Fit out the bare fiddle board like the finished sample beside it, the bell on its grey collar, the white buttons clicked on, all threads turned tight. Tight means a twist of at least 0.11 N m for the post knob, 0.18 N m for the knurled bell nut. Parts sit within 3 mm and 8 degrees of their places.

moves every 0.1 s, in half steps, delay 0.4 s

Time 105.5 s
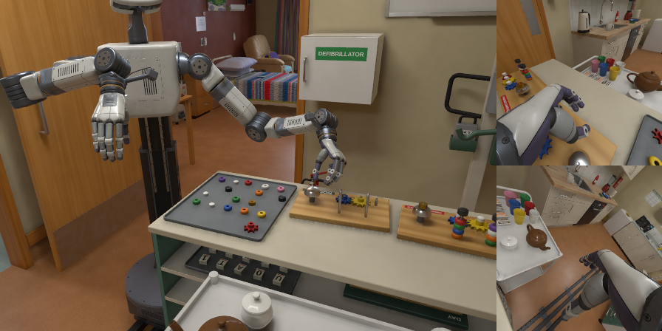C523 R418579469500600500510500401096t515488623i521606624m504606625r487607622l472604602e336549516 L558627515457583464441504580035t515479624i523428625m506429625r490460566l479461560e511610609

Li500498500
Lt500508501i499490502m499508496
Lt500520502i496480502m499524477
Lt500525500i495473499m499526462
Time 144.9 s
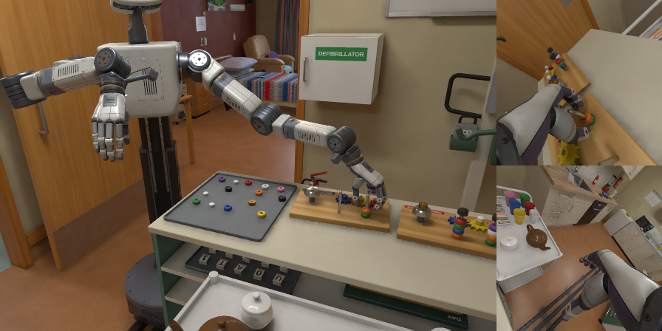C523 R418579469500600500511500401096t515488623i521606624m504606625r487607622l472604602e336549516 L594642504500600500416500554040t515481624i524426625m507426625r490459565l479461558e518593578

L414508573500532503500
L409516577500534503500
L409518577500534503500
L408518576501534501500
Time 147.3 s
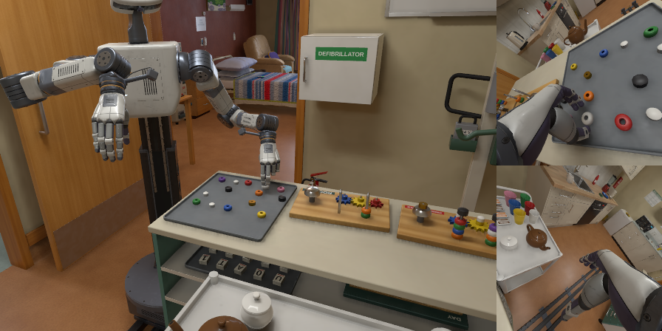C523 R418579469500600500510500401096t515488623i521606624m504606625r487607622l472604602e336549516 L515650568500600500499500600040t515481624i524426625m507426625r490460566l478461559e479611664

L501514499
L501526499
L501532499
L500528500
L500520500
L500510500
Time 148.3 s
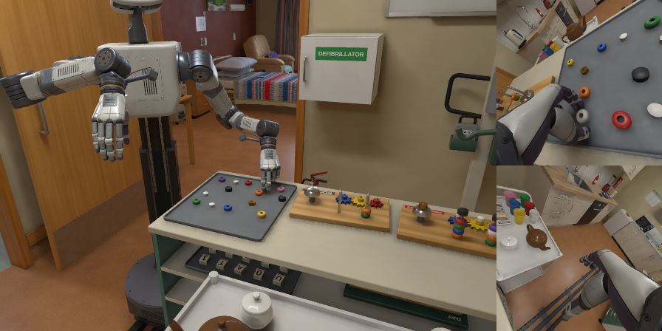C523 R418579469500600500511500401096t515488623i521606624m504606625r487607622l472604602e336549516 L516657568500600500499500600040t515481624i524426625m507426625r490460566l478461559e477612663

Lt500494500i500505500m500506500
Lt500488500i500511500m500512500
Lt500488500i500511500m500512500
Lt500497500i500501500m500501500
Lt500493498i499501499m500501499r500500498l501500499
Lt501489497i499503499m499503498r500500497l501500497
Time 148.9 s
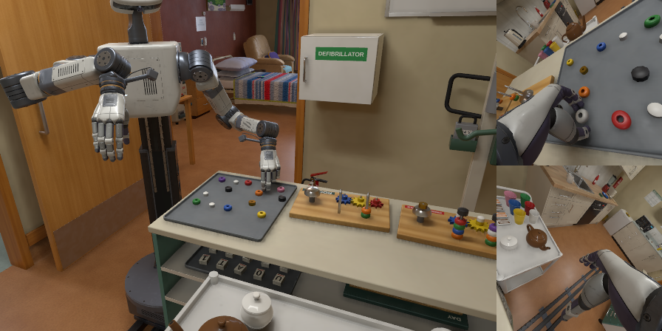C523 R418579469500600500511500401096t515488623i521606624m504606625r487607622l472604602e336549516 L516657568500600500499500600036t515479625i524428625m507429625r490460566l478461559e477612663

L501496499t501489497i499505499
L501468499i500506499m500506498r500500497e508498500
L505434494t500495499i500505499m500504499r500500497l500500498e524494498
L519410482500498500500m500503499l500500498e546492486
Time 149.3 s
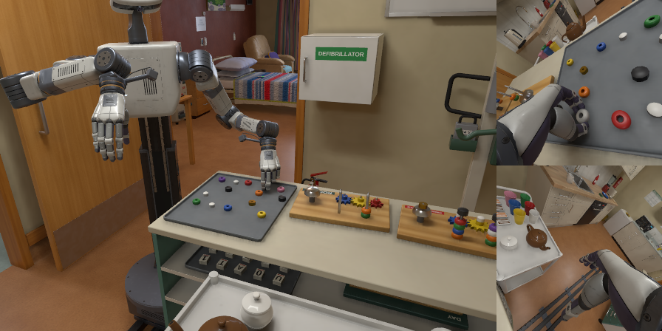C523 R418579469500600500511500401096t515488623i521606624m504606625r487607622l472604602e336549516 L516657568500600500499500600023t515472624i523433625m507434625r490460565l479461559e477612663

L537406469500494500500r500500497l500499498
L559424451501484501500t501493498r500500497l501499498
L574446438501474501500
L585464429500472500500r500499498l500499498
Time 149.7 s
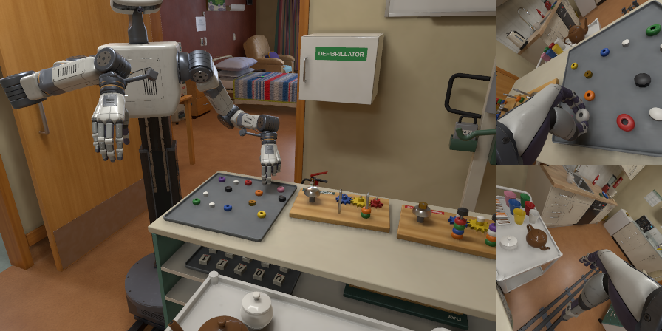C523 R418579469500600500510500401096t515488623i521606624m504606625r487607622l472604602e336549516 L516649567500600500499500600022t515471624i524434625m506436625r490460561l479460556e479612663

L589476425500472500500
L589480425500474500500
L589482425499474499500t501492498i499505499m500503499r499499499l500499499
L588482426499474499500t501491498i499506499m500504499
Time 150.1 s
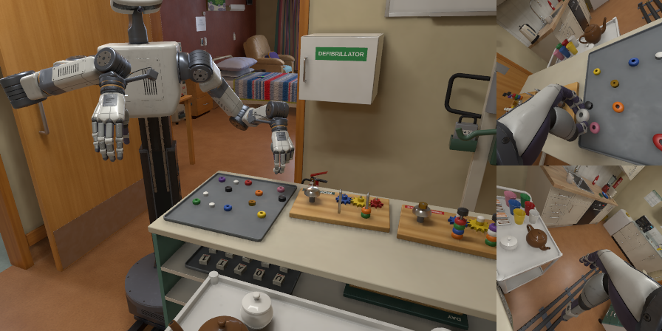C523 R418579469500600500510500401096t515488623i521606624m504606625r487607622l472604602e336549516 L529634557500600500486499599022t515471624i524434625m506436625r490460559l479459553e494611653

L591482426499472499500t501490498r500499499
L589482425500472497500r500499499
L589482425500474497500i499507498m500504498
L588482426500474500500r500499499
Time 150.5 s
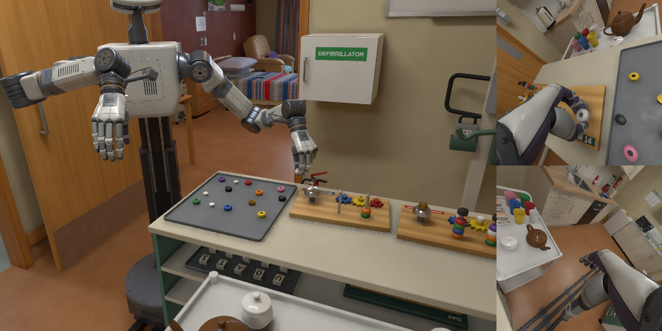C523 R418579469500600500510500401096t515488623i521606624m504606625r487607622l472604602e336549516 L547630542499600500468500595021t515471624i524434625m506436625r490459557l478458552e507610637

L588484426500474500500
L588484423499474499500
L588484423500474497500
L586490425500472497500
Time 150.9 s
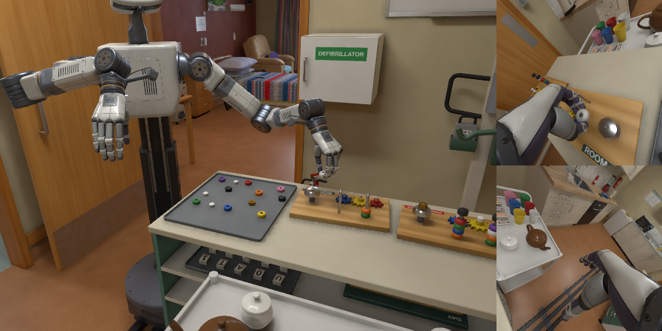C523 R418579469500600500510500401096t515488623i521606624m504606625r487607622l472604602e336549516 L566626527499600500451500587021t515471624i524434625m506436625r490458556l478458551e518604620

L581500430500474497500
L553524451499484499500
L524544474
L505542491500500497500
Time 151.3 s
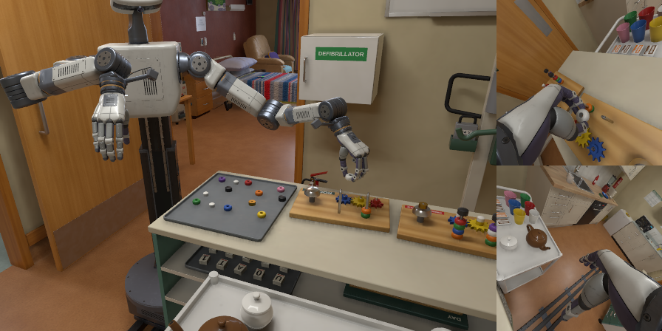C523 R418579469500600500510500401096t515488623i521606624m504606625r487607622l472604602e336549516 L584623512499600501435499576021t515472624i524435625m506437624r490458556l478458551e524595600

L500522497t502491498i499505499m500503500
L499508499t502493499m500502500
hold
hold
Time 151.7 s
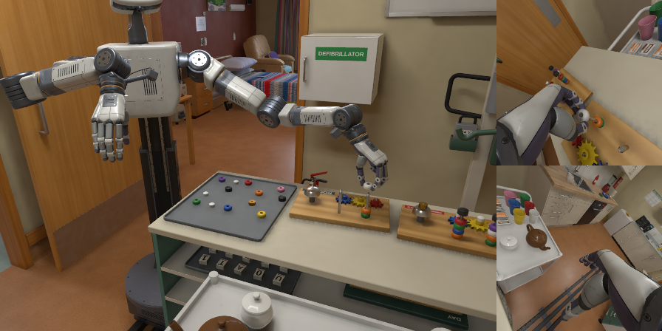C523 R418580469500600500511500401096t515488623i521606624m504606625r487607622l472604602e336549516 L594628504499600500428499569021t515472624i524435625m506437624r490458556l478458551e524587583

Lt501492498
hold
hold
L501502501
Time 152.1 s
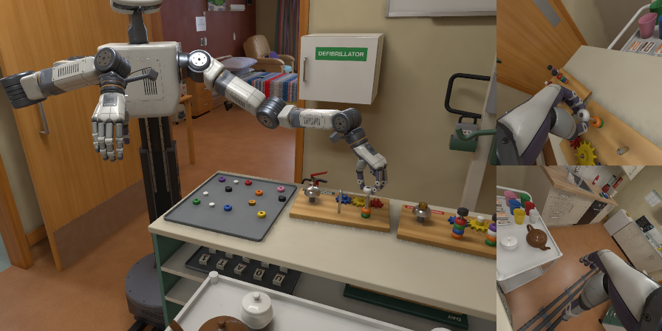C523 R418579469500600500511500401096t515488623i521606624m504606625r487607622l472604602e336549516 L594630503500600500428500569022t515472625i524434626m506436625r490458556l478458551e523588582

L506502503
L506502503
L503502500
L500504500
L500506500
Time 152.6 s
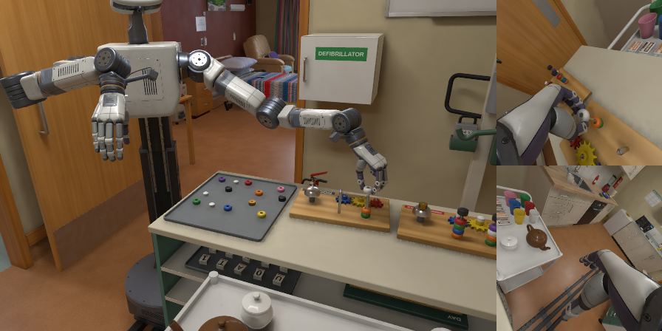C523 R418579469500600500511500401096t515488623i521606624m504606625r487607622l472604602e336549516 L594630504500600500428500570021t515472624i524434626m506436625r490458556l478458551e523588582

L500506500
L500508500
L500506500
L499506501
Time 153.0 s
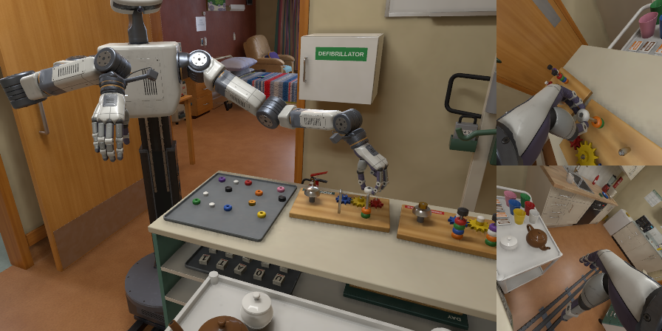C523 R418579469500600500510500401096t515488623i521606624m504606625r487607622l472604602e336549516 L594630504500600500428500569021t515472624i524434626m506436625r490458556l478458551e523588582

hold
hold
hold
L501522499
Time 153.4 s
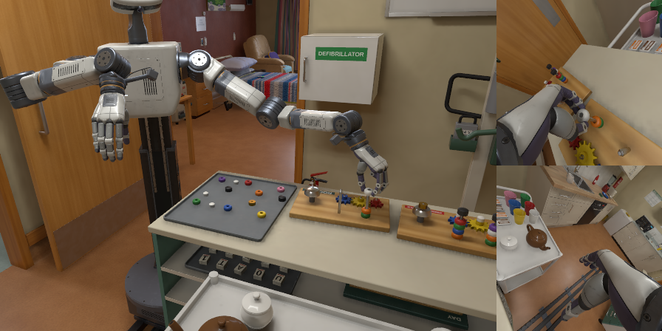C523 R418579469500600500510500401096t515488623i521606624m504606625r487607622l472604602e336549516 L594632504500600500428500569021t515472624i524434626m506436625r490458556l478458551e523588582

L501546499
L500558500
L500552500
L500538500
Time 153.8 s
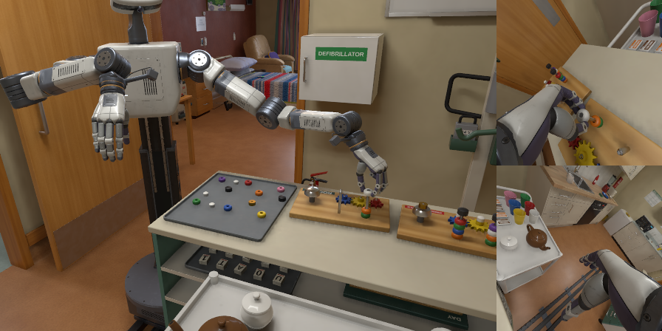C523 R418579469500600500510500401096t515488623i521606624m504606625r487607622l472604602e336549516 L594632504500600500428500570021t515472624i524434626m506436625r490458556l478458551e523588582

L500522500
L500510500
hold
hold
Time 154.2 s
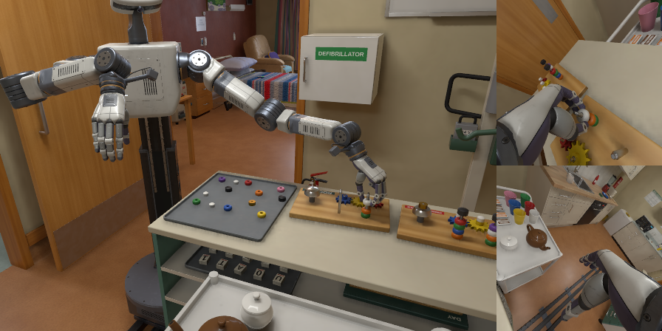C523 R418579469500600500511500401096t515488623i521606624m504606625r487607622l472604602e336549516 L594642504500600500428500570021t515472624i524434626m506436625r490458556l478458551e521590580

hold
hold
hold
hold
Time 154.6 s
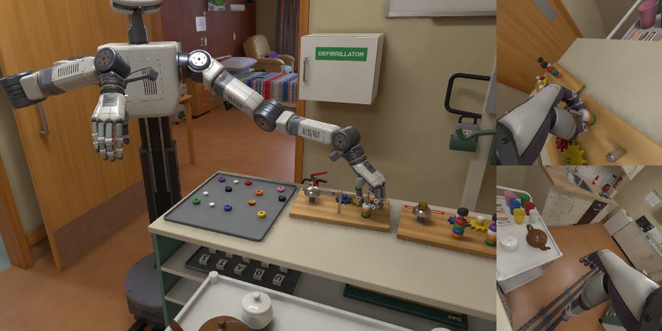C523 R418579469500600500511500401096t515488623i521606624m504606625r487607622l472604602e336549516 L594645504500600500428500570021t515472624i524434626m506436625r490458556l478458551e520590580

L500504500
Lt500493498
hold
Lt500491498i499506498m500503499
Lt501490498i499507498
L500502500t501492498i499505498
Lt501497500i500501500m500501500
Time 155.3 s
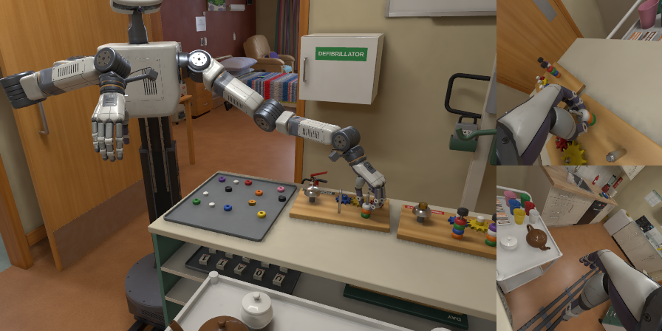C523 R417579469500600500511500401096t515488623i521606624m504606625r487607622l472604602e336549516 L594645504500600500428500569021t515472624i524434626m506436625r490458556l478458551e520590580

Lt500501500i500499500m500499500
Lt500503500i500496500m500496500
Lt500505500i500495500m500494500
Lt501509500i500491500m500490500r500500503l501502503
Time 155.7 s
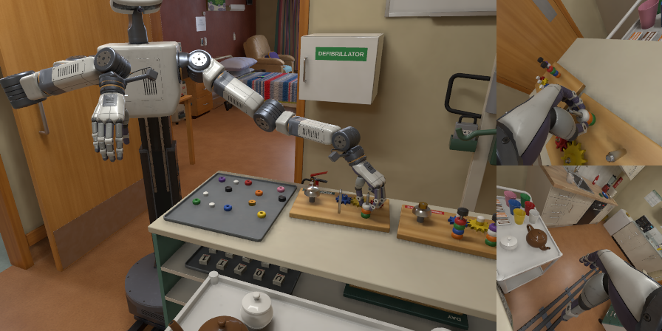C523 R418579469500600500511500401096t515488623i521606624m504606625r487607622l472604602e336549516 L594645504500600500428500569021t514472624i524435625m506437625r490458556l478458551e520590580

Lt501506500i500494500r500501504l500501503
Lr500502507l501502505
Lm500499500r500500504l500501502
Lr500500504l500500502
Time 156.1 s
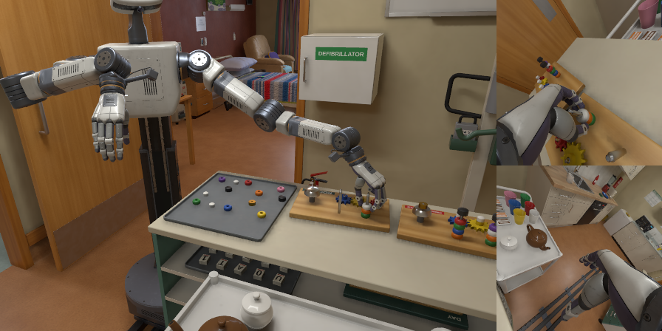C523 R418579469500600500511500401096t515488623i521606624m504606625r487607622l472604602e336549516 L594645504500600500428500570030t514476624i524430625m506432625r490458556l478458551e520590580

Lr500500502l500500502
L500498500
L500490500r500500502
L500466500r500500502l500500501
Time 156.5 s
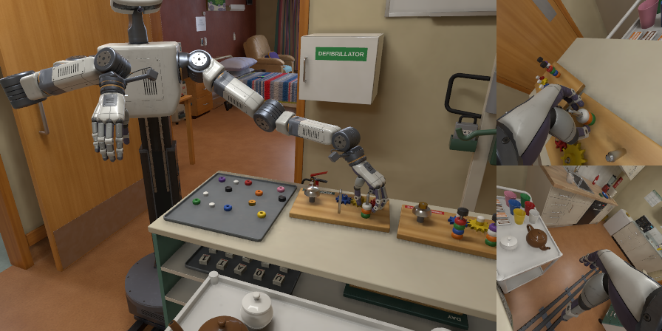C523 R418579469500600500510500401096t515488623i521606624m504606625r487607622l472604602e336549516 L594645504500600500428500570040t515481624i524425625m506426625r490459562l479460556e520590579

L500440500l500500501
L499414501r500501501
L495404506
L478416515500508500500l500501501
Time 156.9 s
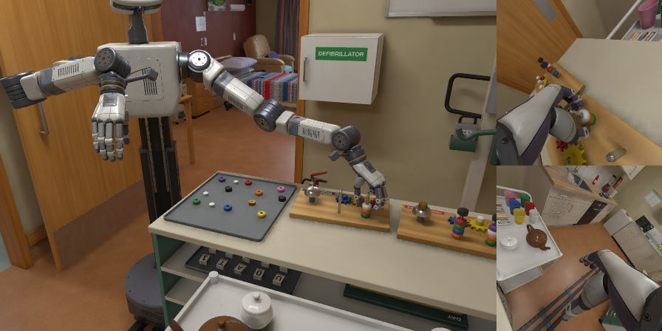C523 R418579469500600500511500401096t515488623i521606624m504606625r487607622l472604602e336549516 L594644504500600500428500569040t515481624i524425625m506426625r490459565l479460558e520590580

L463442525500518500500
L446474537501528501500
L438496546500534503500l501500500
L430512549500538503500
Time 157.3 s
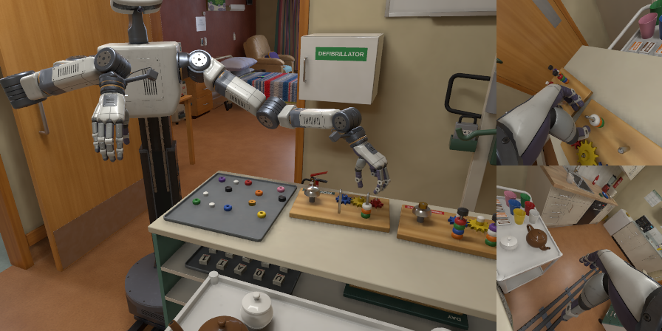C523 R418579469500600500511500401096t515488623i521606624m504606625r487607622l472604602e336549516 L594627504500600500428500570040t515481624i524425625m506426625r490460566l478460559e523588583

L428516551499538501500
L428516551499538501500
L425518551500538500500e480532569
L425518551501538501500e477532563
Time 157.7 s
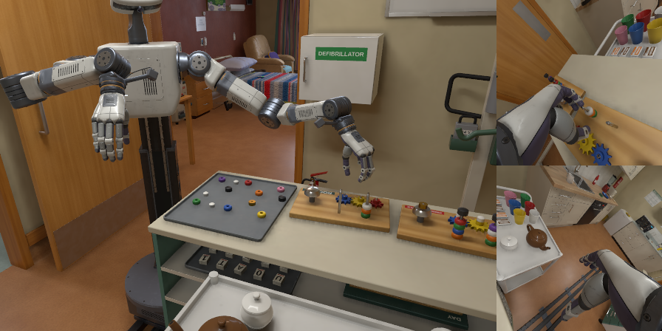C523 R418579469500600500511500401096t515488623i521606624m504606625r487607622l472604602e336549516 L582622512500600500444500583040t515481624i524425625m506426625r490460566l479461559e525592596

L427518552500536503500
L427518552500538503500
L430518549499536501500
L441516540501530501500
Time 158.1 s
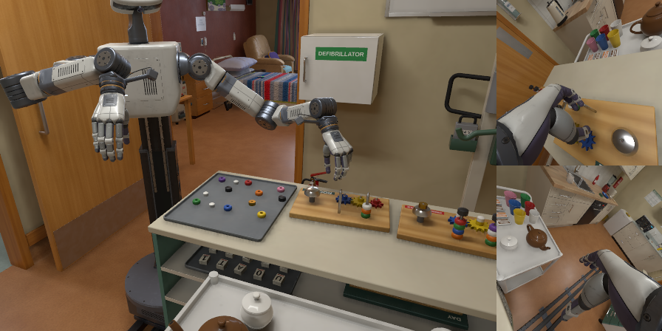C523 R418579469500600500511500401096t515488623i521606624m504606625r487607622l472604602e336549516 L567625522501600500467500594040t515481624i524425625m506426625r490460566l479461559e522599612

L456510530501522501500
L477506516501512501500
hold
hold
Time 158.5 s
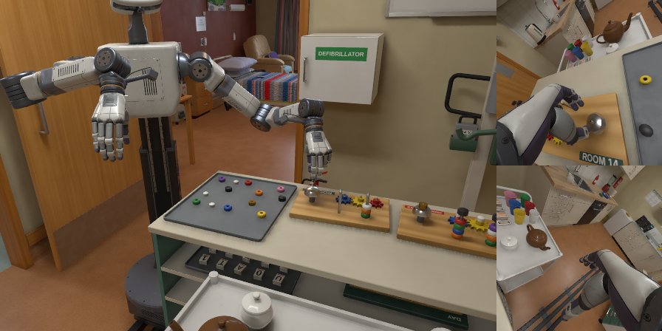C523 R418579469500600500511500401096t515488623i521606624m504606625r487607622l472604602e336549516 L553628532501600499492501600040t515481624i524425625m506426625r490460566l479461559e517604624

hold
hold
hold
hold
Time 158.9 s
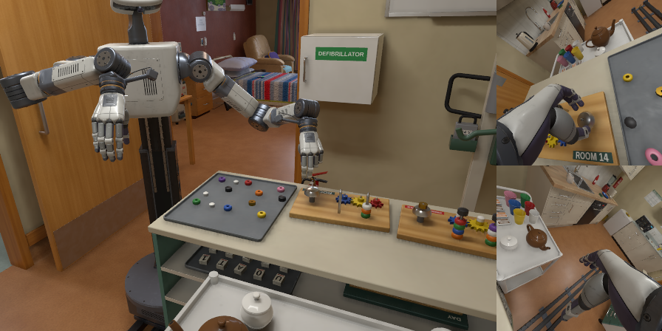C523 R418579469500600500510500401096t515488623i521606624m504606625r487607622l472604602e336549516 L548629536500600500499500600040t515481624i524425625m506426625r490460566l479461559e515605628

L500498500
hold
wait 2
R500498500
R500494500e500494500 L500502500e497496500
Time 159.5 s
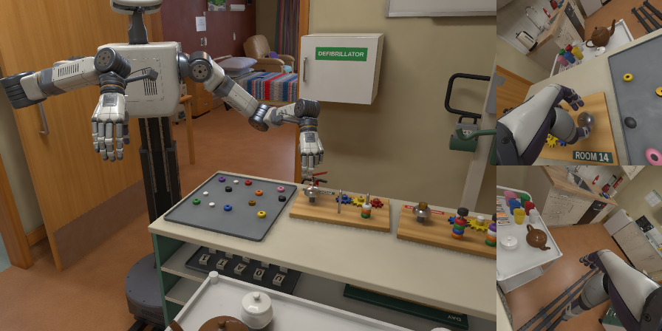C523 R418579469500600500510500401096t515488623i521606624m504606625r487607622l472604602e336549516 L548629535500600500499500600040t515481624i524425625m506426625r490460566l479461559e515605628

R500488500e500486500 Le494492500
R500482500e500480500 Le492486500
R500476500e500476500 L500502500e490482502
R500470500e500470500 Le490478502
R500466500e500464500 Le489476503
R500460500e500460500 Le487474502
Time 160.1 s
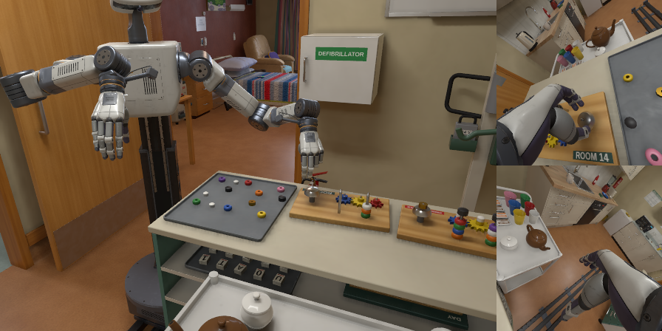C523 R418578469500600500511500401096t515488623i521606624m504606625r487607622l472604602e336548516 L548629535500600500499500600040t515481624i524425625m506426625r490460566l479461559e515604628

R500456500e500458500 Le486470501
R500456500e500456500 Le486468501
R500458500e500456500 Le486468501
R500456500e500456500 Le487468499
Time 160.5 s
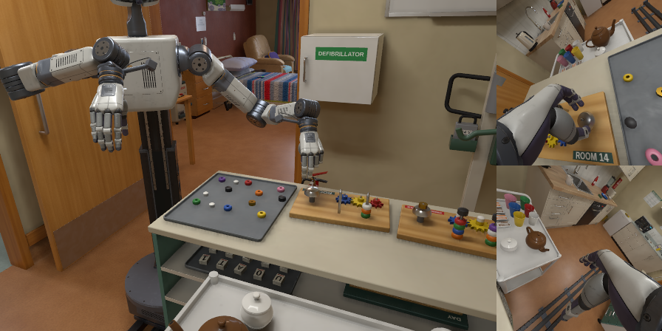C523 R418572469500600500511500401096t515488623i521606624m504606625r487607622l472604602e336542516 L548629535500600500499500600040t515481624i524425625m506426625r490460566l479461559e513600628

R500456500e500456500 Le487468499
R500458500e500458500 Le489468498
R500464500e500462500 L500500500e489472498
R500468500e500468500 Le491474497
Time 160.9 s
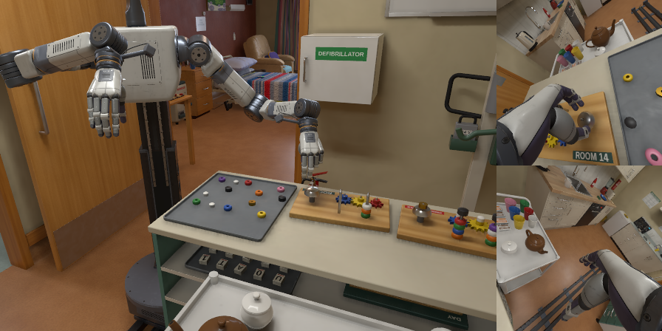C523 R418563469500600500511500401096t515488623i521606624m504606625r487607622l472604602e336533516 L548629535500600500499500600040t515481624i524425625m506426625r490460566l479461559e510594628

R500474500e500472500 Le493478499
R500478500e500478500 L500498500e494484497
R500484500e500484500 Le496488499
R500490500
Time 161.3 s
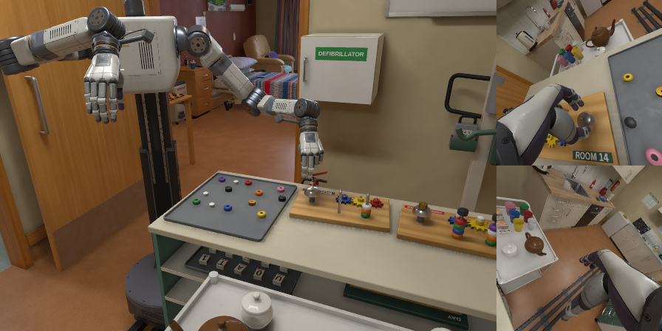C523 R418555469500600500511500401096t515488623i521606624m504606625r487607622l472604602e336525516 L548629535500600500499500600040t515481624i524425625m506426625r490460566l479461559e508587628

hold
hold
hold
L477504516500512500500
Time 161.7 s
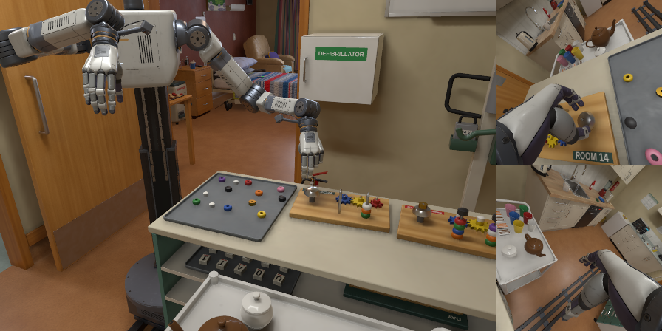C523 R418550469500600500511500401096t515488623i521606624m504606625r487607622l472604602e336520516 L548629535500600500499500600040t515481624i524425625m506426625r490460566l479461559e507584627

L449508534500524500500
L428512551500532500500
L417510557497536500500
L412514560499540501500
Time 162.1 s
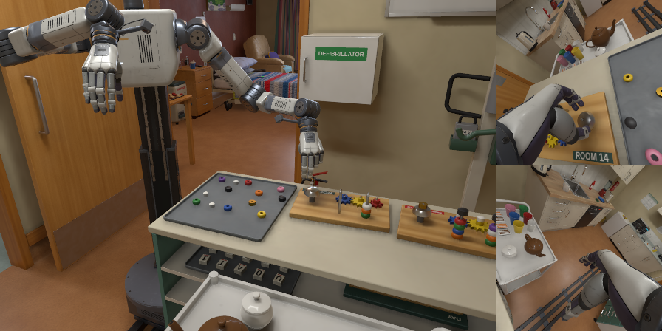C523 R418550469500600500510500401096t515488623i521606624m504606625r487607622l472604602e336520516 L548629536500600500500500600040t515481624i524425625m506426625r490460566l479461559e507583627

L412514560500540500500
L414516560501540501500
L414516560501540501500
L412516560501540501500
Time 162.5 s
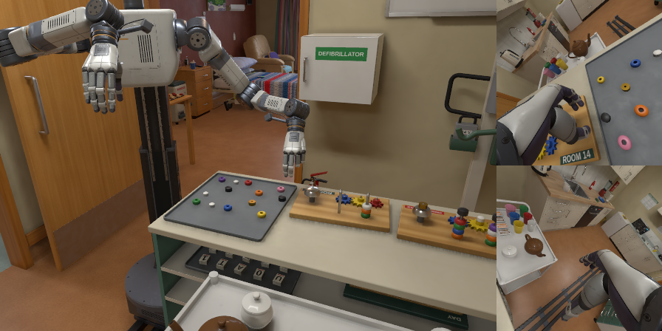C523 R418550469500600500511500401096t515488623i521606624m504606625r487607622l472604602e336520516 L533631546500600499523500597040t515481624i524425625m506426625r490460566l479461559e503583638

L412514560500540500500
L413514561499540501500e472486545
L414514560500538503500
L413516558501538501500
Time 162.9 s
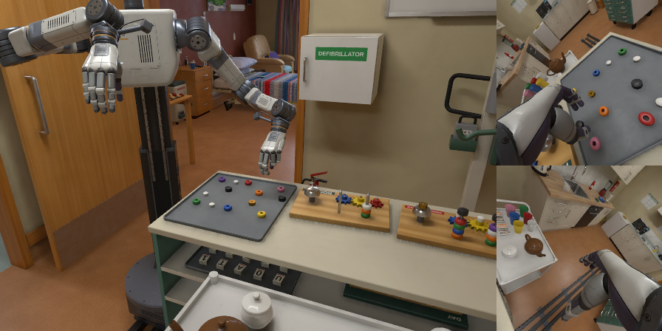C523 R418550469500600500511500401096t515488623i521606624m504606625r487607622l472604602e336520516 L516634558501600500549500587040t515481624i524425625m506426625r490460566l479461559e497581650

L414514557501540501500
L414514560500540500500
L414516560500540500500
L420522554500536500500
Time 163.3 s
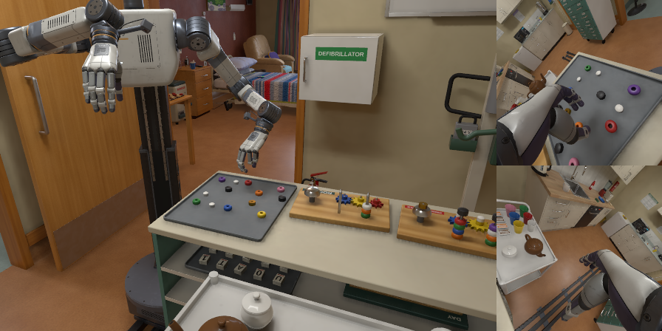C523 R418550469500600500511500401096t515488623i521606624m504606625r487607622l472604602e336520516 L498637570500600500571500570040t515481624i524425625m506426625r490460566l479461559e492578659

L432530546501532501500
L456544530501522501500e486506503
L479550514
L494538503
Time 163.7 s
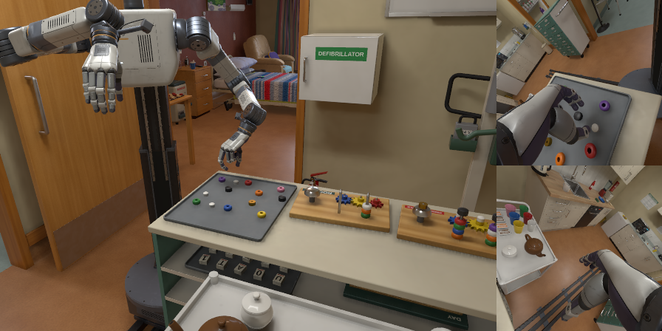C523 R418550469500600500511500401096t515488623i521606624m504606625r487607622l472604602e336520516 L480641582501600500588500548040t515481624i524425625m506426625r490460566l479461559e489573667

L499516501
hold
L500500500
hold
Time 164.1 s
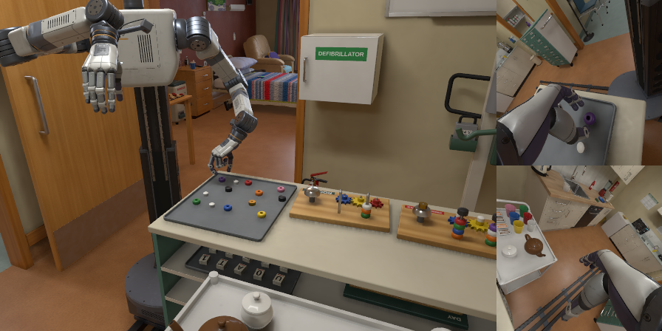C523 R418550469500600500510500401096t515488623i521606624m504606625r487607622l472604602e336520516 L472649588500600500593500536040t515481624i524425625m506426625r490460566l479461559e486574668

hold
hold
L501512499
L501526499
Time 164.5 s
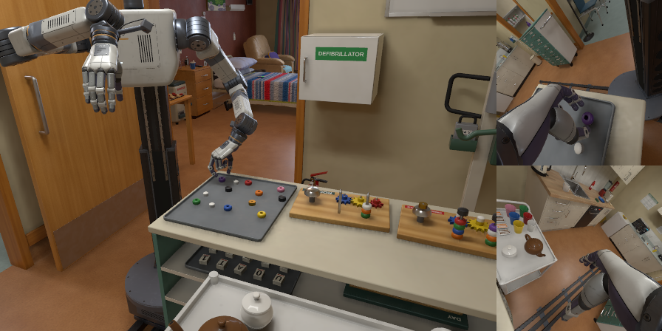C523 R418550469500600500511500401096t515488623i521606624m504606625r487607622l472604602e336520516 L472650588500600500593500536040t515481624i524425625m506426625r490460566l479461559e486574668

L500532500
L499528499
L500518500
L500510500
hold
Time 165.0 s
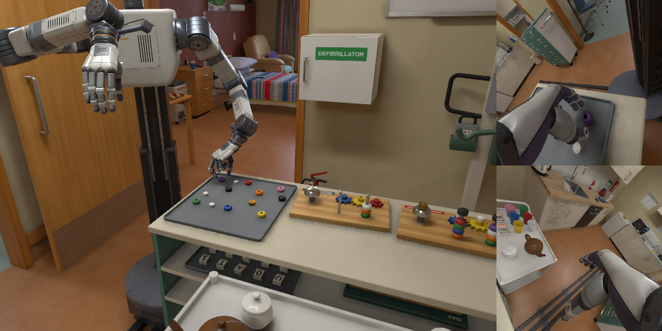C523 R418550469500600500511500401096t515488623i521606624m504606625r487607622l472604602e336520516 L472653587500600500593500536040t515481624i524425625m506426625r490460566l479461559e485575667

hold
hold
Lt500488500i500511500m500512500
hold
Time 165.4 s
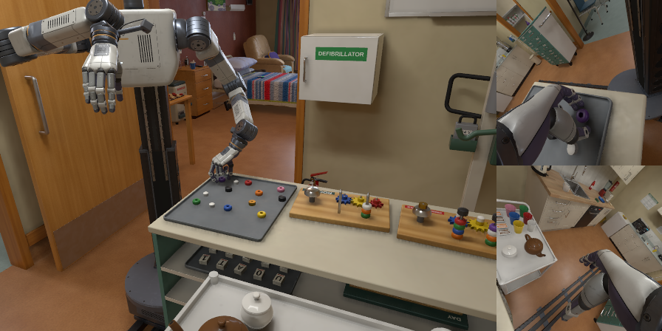C523 R418550469500600500511500401096t515488623i521606624m504606625r487607622l472604602e336520516 L472657587500600500593500536040t515481624i524425625m506426625r490460566l479461559e485577666

Lt500489500i500511500
Lt500497499i499501500m500501499
Lt501493498i499502499m500501499r500500498l500500498
Lt501489496i499504498m500503498r500500497
L501486499t501490497l501500497
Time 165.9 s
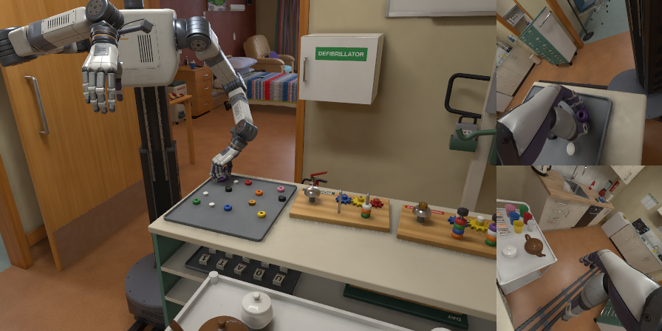C523 R418550469500600500511500401096t515488623i521606624m504606625r487607622l472604602e336520516 L472657587500600500593500536023t515473625i524434625m506435626r490460566l479461559e485577666

L506458497t501490497i499507498m500506498r500500497
L521446486500492500500r500500497l501500498
L544456470499480501500t500490498l500500498e506498497
L563474455499470501500r500500497l500500498e504512484
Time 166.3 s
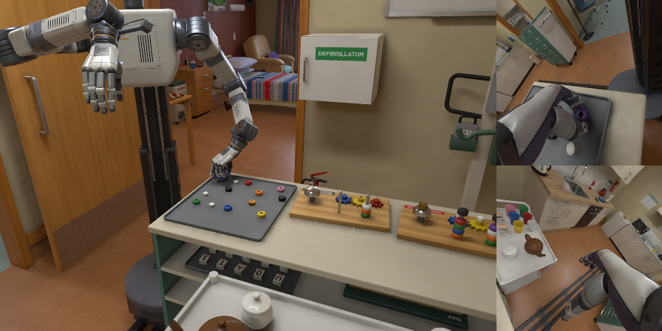C523 R418550469500600500511500401096t515488623i521606624m504606625r487607622l472604602e336520516 L472657587500600500593500536021t515471624i524433625m506435625r490460564l479461558e485577666

L577484446500464500500e508520474
L583490443501464499500m500504499r499500497l500499498
L584492442500464500500
L583492443500464500500
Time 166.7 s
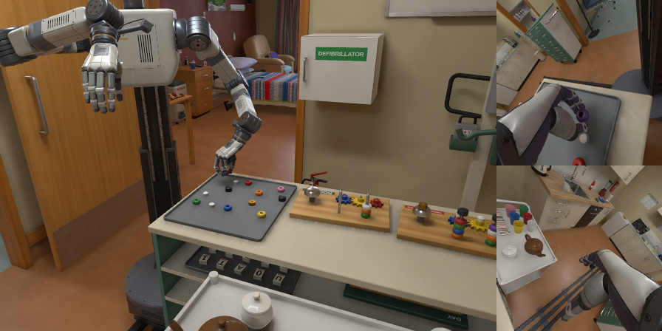C523 R418549469500600500511500401096t515488623i521606624m504606625r487607622l472604602e336519516 L478648583500600500590500544021t515471624i524434625m506436625r491460561l479461555e487575667

L581494445500464500500r500499498l500499498
L580492443499464499500
L580492443499464499500
L572494449501468499500r500498499l500499499
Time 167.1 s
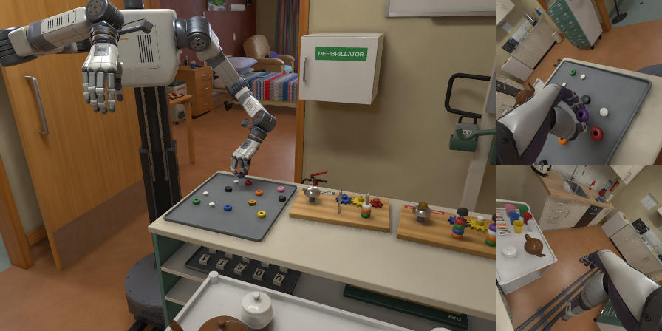C523 R418550469500600500510500401096t515488623i521606624m504606625r487607622l472604602e336520516 L495646572499600500575500566021t515471624i524434625m506436625r490460558l479460553e490579660

L559496460501474499500
L537496475499482499500
L518498489
hold
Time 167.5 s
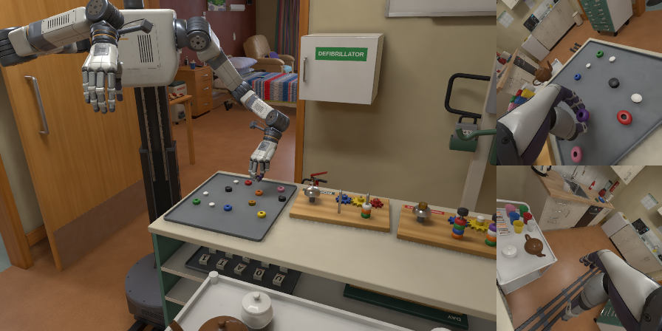C523 R418550469500600500510500401096t515488623i521606624m504606625r487607622l472604602e336520516 L511644561499600500556501583021t515471624i524434625m506436625r490459557l478459551e493582652

hold
hold
L499500499
R500504500
